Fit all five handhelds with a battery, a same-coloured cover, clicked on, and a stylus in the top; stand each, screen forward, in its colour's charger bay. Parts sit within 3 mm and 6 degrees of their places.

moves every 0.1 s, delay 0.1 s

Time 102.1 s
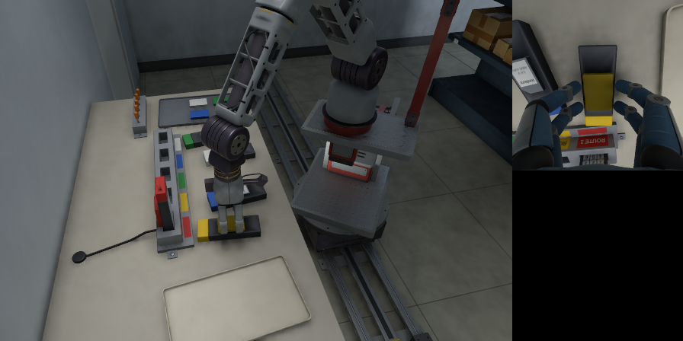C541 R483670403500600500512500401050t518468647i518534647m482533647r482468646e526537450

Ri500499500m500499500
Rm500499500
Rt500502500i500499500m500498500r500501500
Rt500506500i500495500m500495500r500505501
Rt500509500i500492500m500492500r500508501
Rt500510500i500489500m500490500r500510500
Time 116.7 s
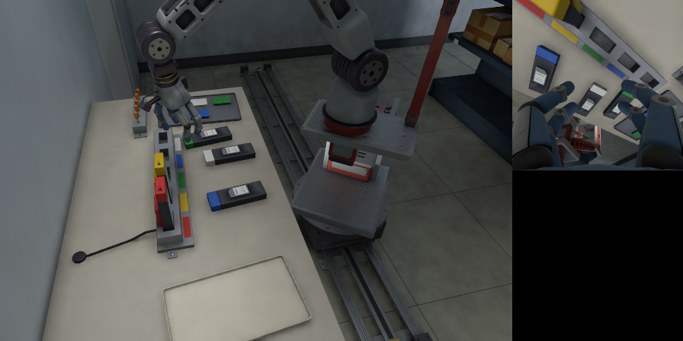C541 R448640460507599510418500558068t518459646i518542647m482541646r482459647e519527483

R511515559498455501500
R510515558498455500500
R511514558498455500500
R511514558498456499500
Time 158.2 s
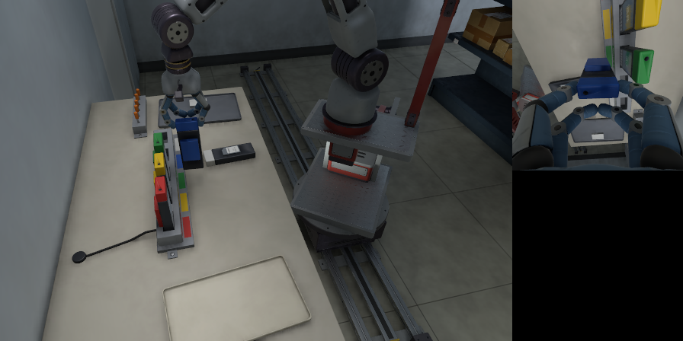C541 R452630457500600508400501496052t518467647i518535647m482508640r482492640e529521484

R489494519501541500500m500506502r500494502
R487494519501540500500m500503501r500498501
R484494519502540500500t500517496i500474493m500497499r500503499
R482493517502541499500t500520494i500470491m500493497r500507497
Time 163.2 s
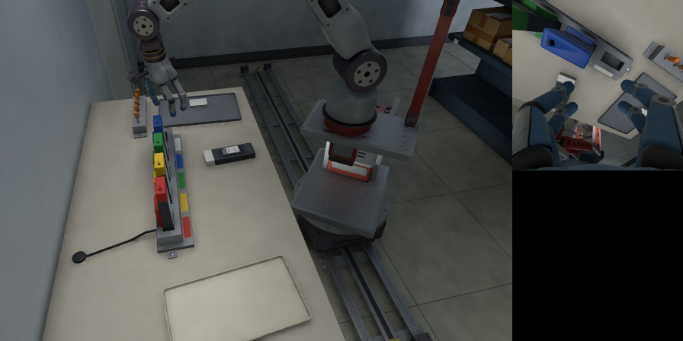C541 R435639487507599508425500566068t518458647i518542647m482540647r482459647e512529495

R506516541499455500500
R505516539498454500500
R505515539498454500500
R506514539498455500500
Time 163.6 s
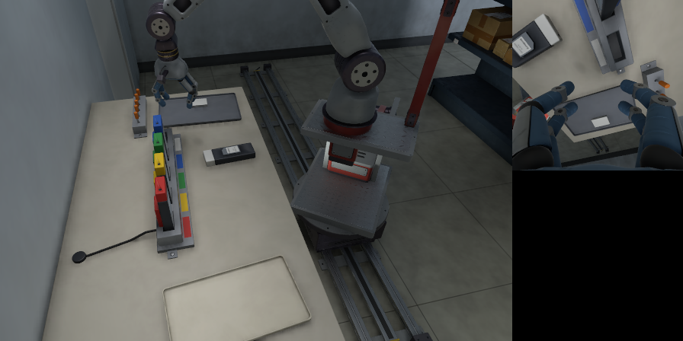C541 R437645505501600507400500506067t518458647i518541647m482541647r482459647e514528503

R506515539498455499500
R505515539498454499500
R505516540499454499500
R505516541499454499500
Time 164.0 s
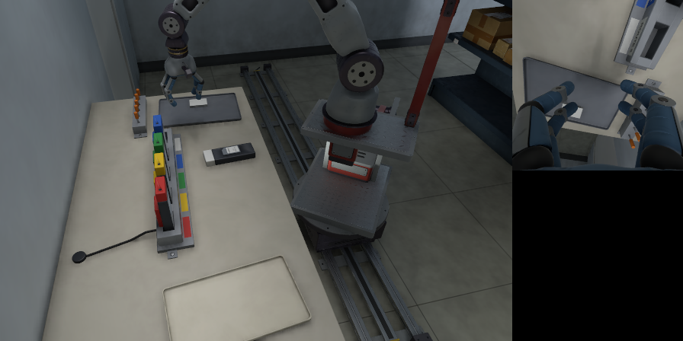C541 R439652521498600503417500444067t518458647i518541647m482541647r482459647e513528511

R505517542499454498500
R505518545499455498500
R505520546500456498500
R506521543500461498500
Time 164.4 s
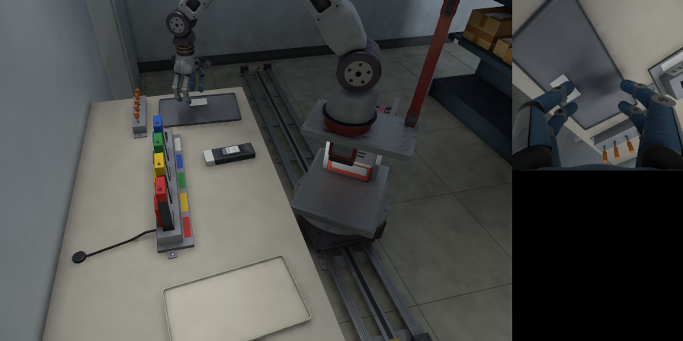C541 R441659539499600500469500405067t518458647i518541647m482541647r482459647e510532521

R505520537501469499500
R503518527501480500500
R502515517500489500500
R501511509
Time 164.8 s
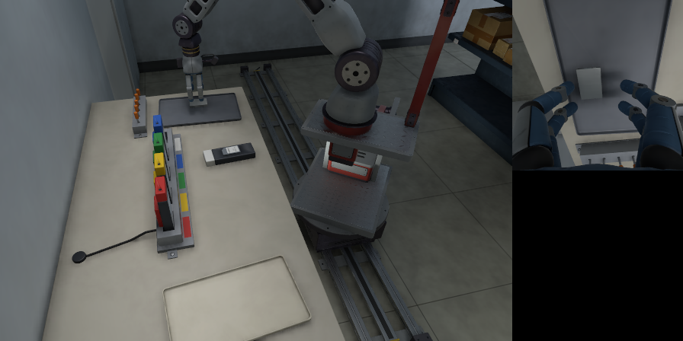C541 R443667555500600500514500401067t518458647i518541647m482541647r482459647e506538531

R500507504501499500500
hold
hold
R500500500500500500500
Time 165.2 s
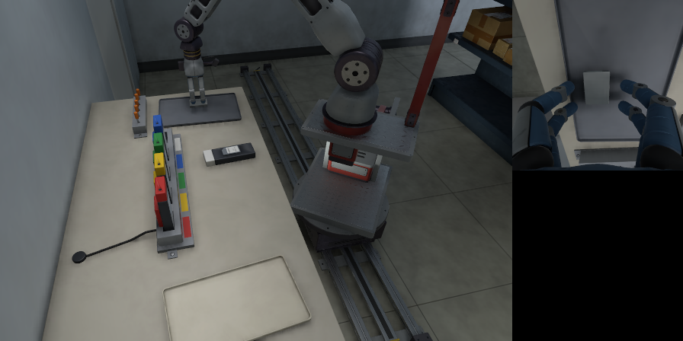C541 R443671557500600501518500402067t518458647i518541647m482541647r482459647e505540532

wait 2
R499509501
R499518501499501500500
R499520501
R500514501
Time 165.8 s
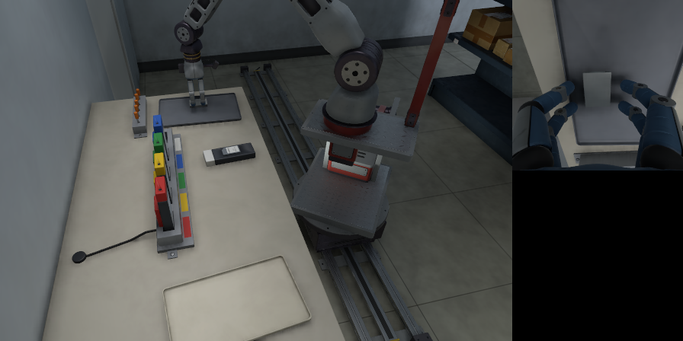C541 R443674557500600500517500401067t518458647i518541647m482541647r482459647e503542533

R500508500
hold
hold
Rt500504500i500497500m500497500r500504500
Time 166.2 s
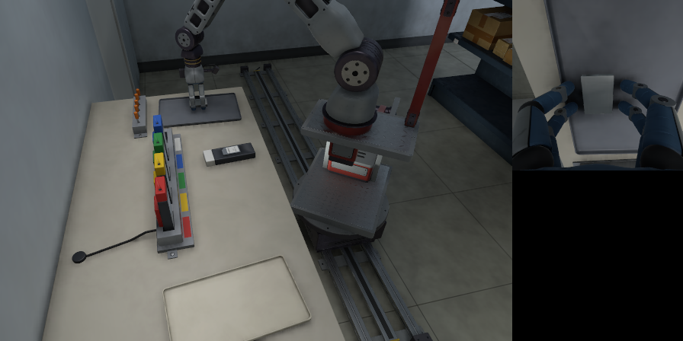C541 R443678558500600500517500401067t518458647i518541647m482541647r482459646e501544534

Rt500505500i500495500m500495500r500505500
Rt500505500
Rt500505500i500495500m500495500r500505500
Rt500505500i500495500m500495500r500505500
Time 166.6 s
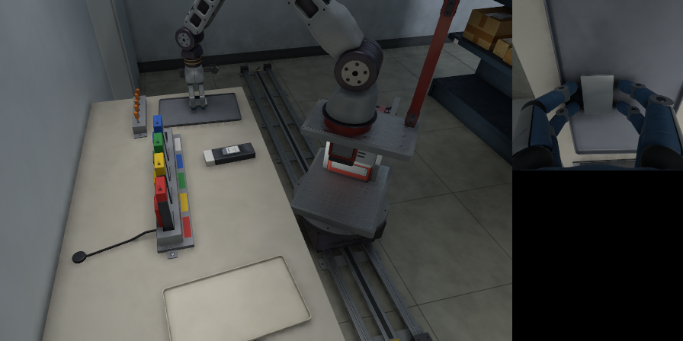C541 R443678558500600500517500401058t518463647i518538647m482537647r482463646e501544534

Rt500505500i500495500m500495500r500505500
Rt500505500i500495500m500495500r500505500
Rt500505500i500495500m500495500r500505500
Rt500505500i500495500m500495500r500505500
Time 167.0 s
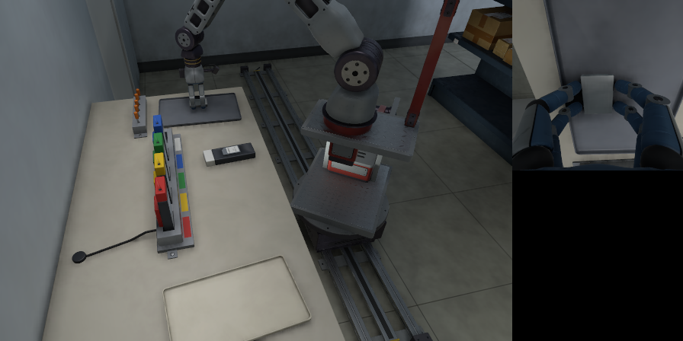C541 R443678558500600500517500401047t518470647i518533647m482532647r482467646e501544534

Rt500502500i500495500m500495500r500505500
Rt500500499i500499500m500499500r500505500
Rt500505499i500493499m500493499r500506499
Rt500513496i500483495m500483495r500516496
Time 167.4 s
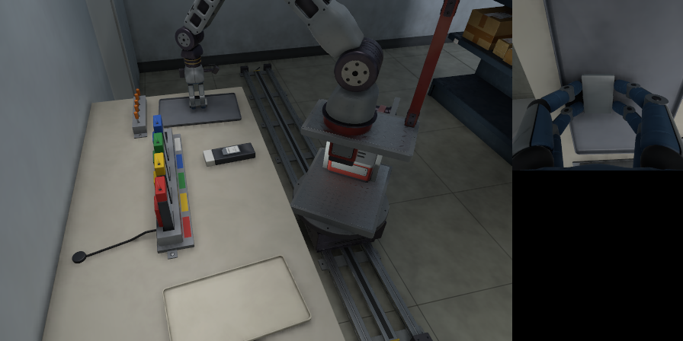C541 R443678558500600500517500401045t518471647i518532647m482531647r482470647e501544534

Rt500520494i500473491m500473491r500525492
R501496499t500520493i500472490m500472490r500526491
R501489498i500473491m500473491
R506484487
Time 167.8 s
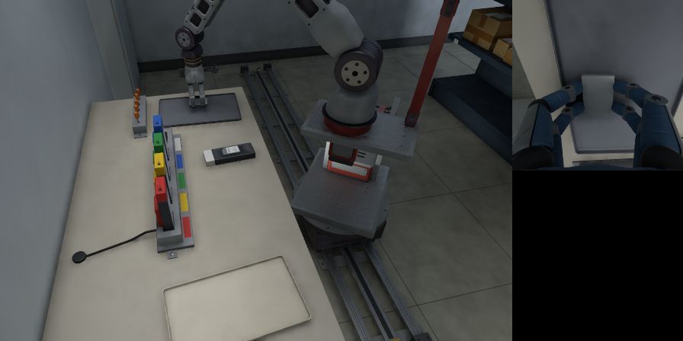C541 R443677557500600500517500401041t518473646i518530646m482529646r482472646e501544534

R514485468t500519494
R521487451500499500500
R525490443500498500500
R527492440500497500500
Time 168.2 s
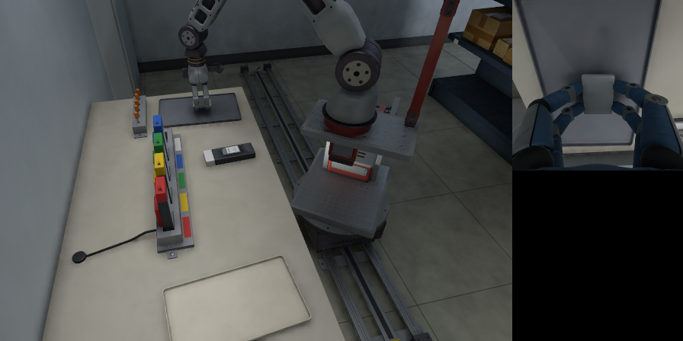C541 R450671543500600500518500402041t518473646i518530646m482529646r482472646e507536527

R527494439500497500500
R527494440499497500500
R527494440499497499500
R527494440499497499500
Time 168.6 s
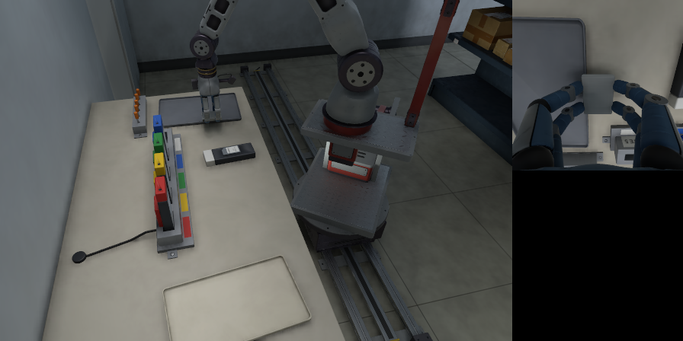C541 R461668517500600500522500402041t518473646i518530646m482529646r482472646e514528513

R527495439500497500500
R526496441500498500500
R525498443499498500500
R521501452499498500500
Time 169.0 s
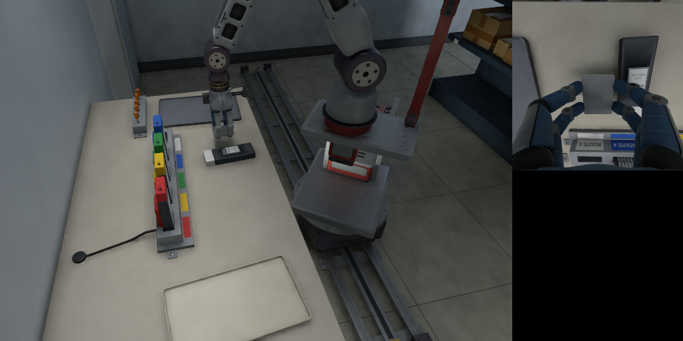C541 R473666492500600501525501403041t518473646i518530646m482529646r482472646e521523499

R515505465
R509507479
R504507491
R501505497
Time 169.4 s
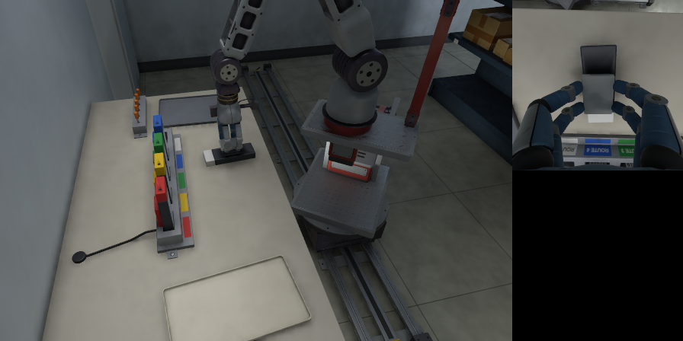C541 R479668479500600500527500404041t518473646i518530646m482529646r482472646e524522491

R500503499
hold
hold
hold
R499503501500498500500
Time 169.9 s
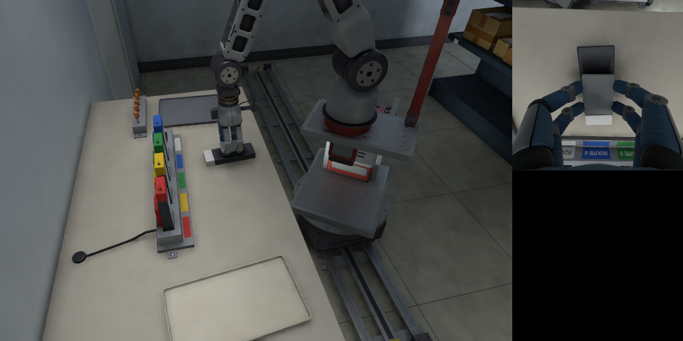C541 R479669479500600500527500404041t518473646i518530646m482529646r482472646e523523490

R498507501500497500500
R498509500
R499508500500499500500
R500506500
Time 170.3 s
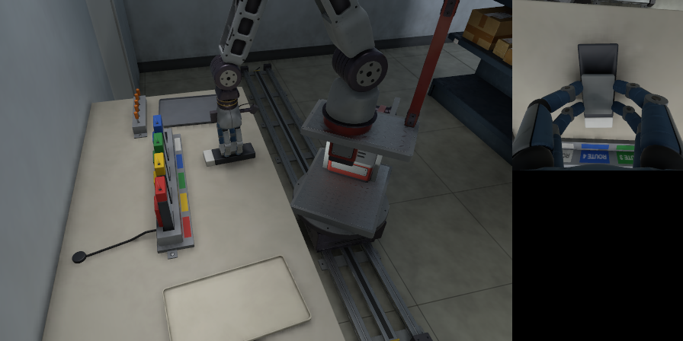C541 R478672479500600500529500404041t518473646i518530646m482529646r482472646e521524490

R500503500
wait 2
Rt500510498i500486497m500486497r500513497
R500500500t500499500i500499500m500499500r500501500
Ri500501500m500501500r500499500
hold
Rt500500499i500501500m500501500r500499500
R501499500t500499500
R501494500t500497500i500502500m500502500r500498500
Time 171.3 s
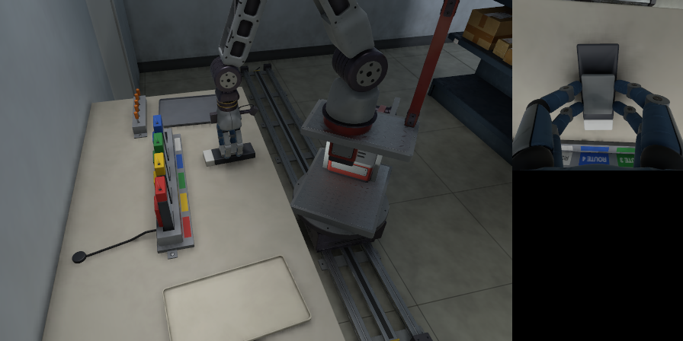C541 R478673479500600500530500405046t518471646i518532646m482531646r482469646e519525490

R501488499i500502500m500502500r500498500
R501490499
Rt500499500i500501500
Rt500499500i500499500
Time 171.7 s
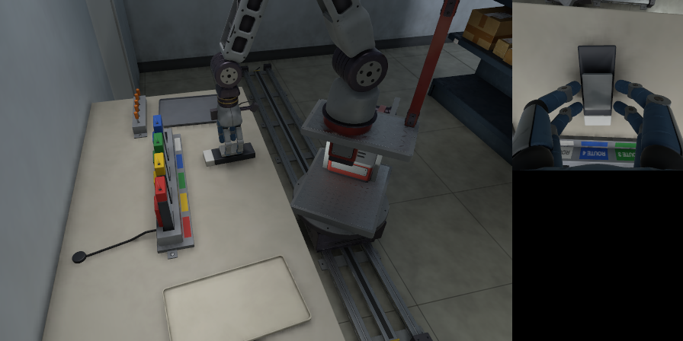C541 R479670479500600500530500405050t518468646i518534646m482533646r482468646e523523490

hold
Rt500501500m500499500r500501500
Rt500505500i500496500m500495500r500505500
Rt500508500i500492500m500492500r500508500
Rt500510500i500489500m500489500r500511500
Rt500510500i500488500m500489500r500511500
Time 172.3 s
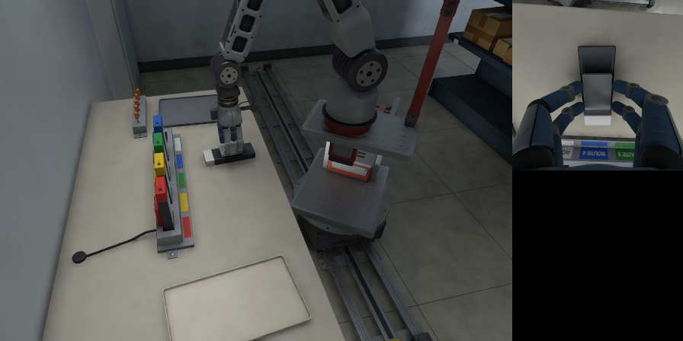C541 R479670479500600500530500405039t518473646i518528646m482528646r482473646e523523490

Rt500502499i500496499m500496499r500504499
Rt500508497i500488496m500487496r500512496
Rt500502500i500499500m500499500r500501500
Rt500500501i500498500m500498500r500501500
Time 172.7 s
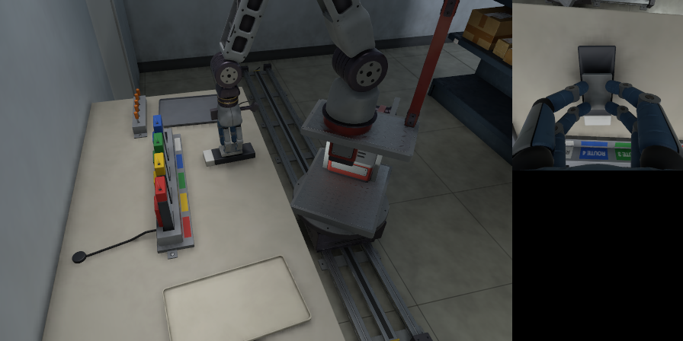C541 R479670479500600500530500405019t518482645i518517644m482516644r482484644e523523490

Rt500506498i500490497m500491497r500509497
Rt500500501i500501501m500501501r500499501
Rt500503500i500496500m500496500r500504500
Rt500508498i500490497m500489497r500511497
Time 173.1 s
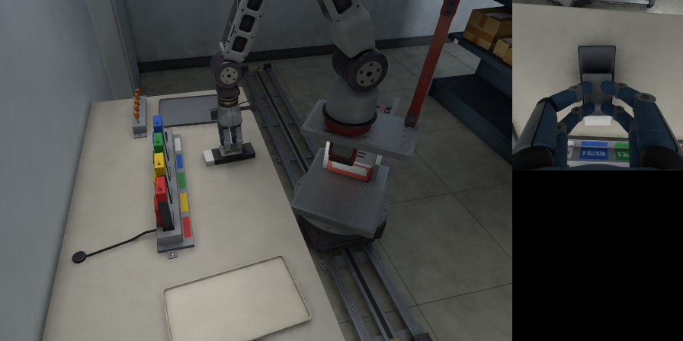C541 R479670479500600500530500405014t518484645i518514645m482513645r482487644e523523490

Rt500498501i500504502m500504502r500496502
Rm500507502
R499501500
Ri500504501
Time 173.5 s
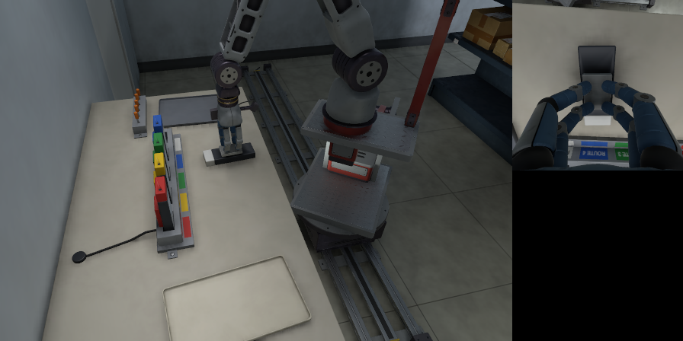C541 R479670479500600500530500405017t518483646i518516646m482515646r482485646e523523490

hold
R500501501
R500505500
R500508500
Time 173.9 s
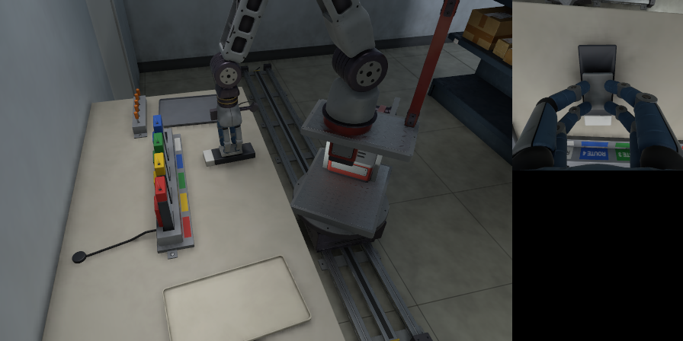C541 R478670479500600500530500405020t518482647i518518647m482518646r482482647e522524490

R500511500
R500513500
R500513500
R500512500t500503499i500496499m500496499r500504499
R500504500t500508497i500488496m500488496r500512496
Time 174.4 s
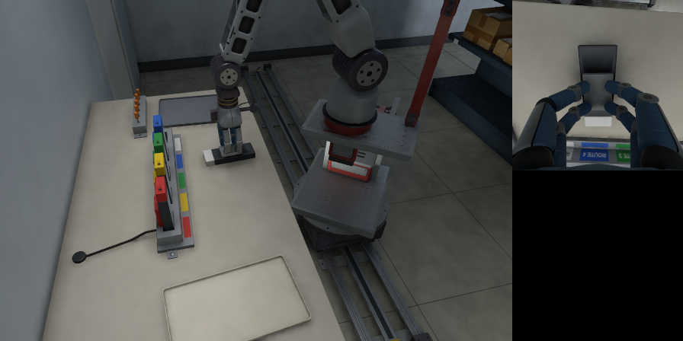C541 R479671479500600500530500405020t518482646i518518646m482518646r482482646e521524490

R500495499t500514495i500480492m500480492r500520492
R501493500t500515494i500479491m500479491r500521491
Rt500492503i500510504m500510504r500490504
R500499500
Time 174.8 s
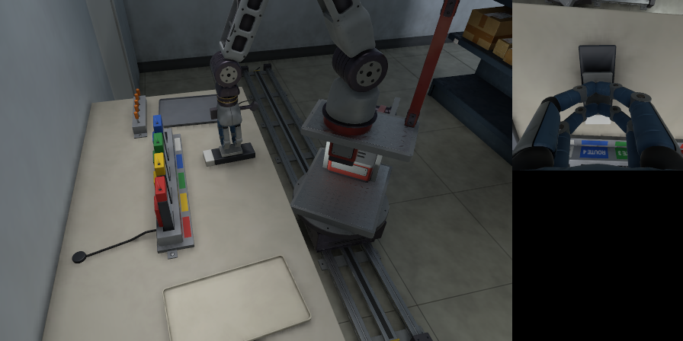C541 R479669479500600500530500405000t518491643i518505641m482507642r482494642e523523491

hold
hold
R492500498i500503501m500503501r500497501
R484500496t500496500i500505500m500505500r500495500
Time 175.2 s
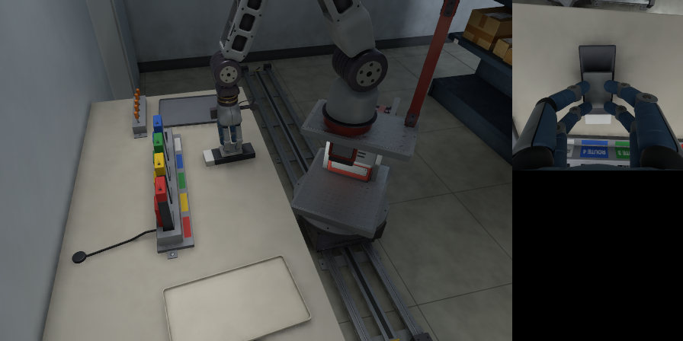C541 R478669479500600500530500405020t518482646i518517646m482517646r482483646e523523491

R478501494t500493500i500508500m500508500r500492500
R475501493500501500500t500490500i500510500m500510500r500489500
R474501492t500489500i500511500m500512500r500488500
R474501492t500489500i500512500m500512500r500488500
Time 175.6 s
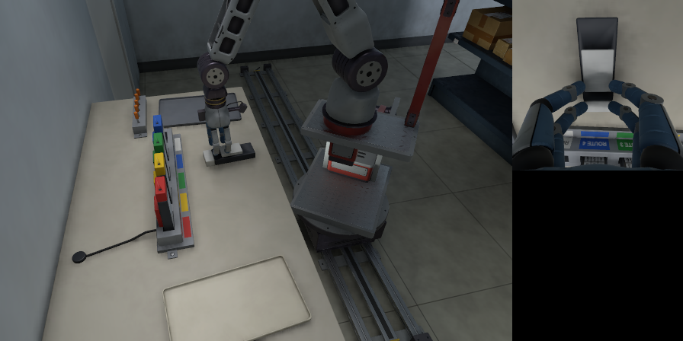C541 R469669476500600500529500404037t518473646i518526646m482526646r482474647e519526489

R474503493500501500500t500489500i500512500m500512500r500488500
R476506494t500489500i500512500m500512500r500488500
R483514496m500508500r500492500
R491520497
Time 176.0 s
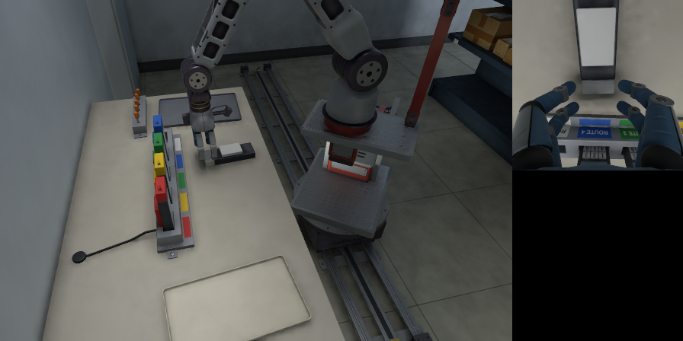C541 R459671473501600500528500404065t518459646i518540647m482540647r482460647e513530488

R496519499
R499512499
R500506500
hold
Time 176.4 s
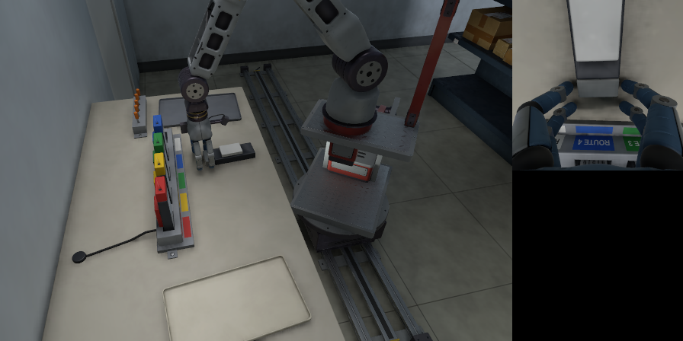C541 R457678473501600500528500404070t518457646i518543647m482542646r482458647e507535486

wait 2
Rt500504500i500496500m500496500r500504500
Rt500507500i500493500m500493500r500507500
Rt500510500i500490500m500490500r500510500
Rt500501500i500498500m500498500r500502500
